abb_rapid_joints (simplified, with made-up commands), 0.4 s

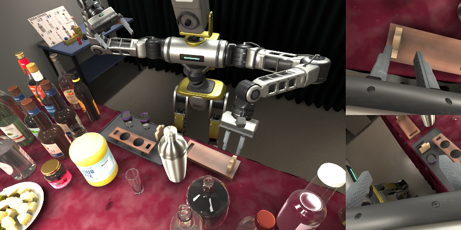R joints 98 80 -34 111 -40 92 6, 281 -249 365, 32 75 -58, 83 -52 -20, 110. L joints 110 62 -100 111 -94 73 38, 491 255 95, 42 -9 -91, -22 -98 0, 36. Torso joints 407. Base. Camera 965 271 694, -66 -31 -68, -35 93 -9
T_ROB_R: MoveAbsJ [98.2,80.3,-34.4,110.7,-40.3,92.3,6.1], v10, fine, tool0;
T_ROB_R: g_MoveTo 110.0;
T_ROB_L: MoveAbsJ [109.6,61.9,-100.4,110.8,-94.3,73.1,37.8], v10, fine, tool0;
T_ROB_L: g_MoveTo 36.3;
Set_torso [407.2];
Set_base [0.0,0.0,0.0];

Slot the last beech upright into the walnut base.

T_ROB_L: MoveAbsJ [111.1,48.0,-100.2,117.0,-96.5,75.3,59.0], v300, fine, tool0;
Set_base [-0.1,0.0,0.0];
